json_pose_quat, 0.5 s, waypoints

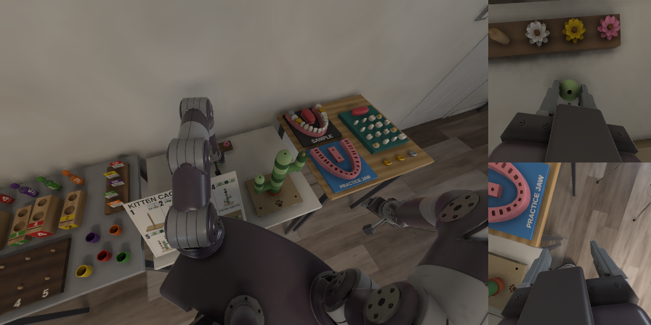R 410 -326 218, 40 -15 -90, -34 -94 1, 78. L 456 400 42, 34 19 -92, 48 -88 0, 39. Base. Head 25 57. Camera 7 31 888, 50 23 -84, 42 -91 0
{"right": {"position": [0.410, -0.326, 0.218], "rotation": [0.042, 0.961, -0.168, 0.216], "gripper": 0.078}, "left": {"position": [0.456, 0.400, 0.042], "rotation": [0.050, -0.951, -0.241, -0.189], "gripper": 0.039}, "base": [0.000, 0.000, 0.000], "head": [0.430, 0.990]}

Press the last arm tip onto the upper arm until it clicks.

{"right": {"rotation": [0.041, 0.961, -0.169, 0.217]}, "left": {"position": [0.528, 0.273, 0.170], "rotation": [0.016, -0.977, -0.087, -0.194], "gripper": 0.000}}
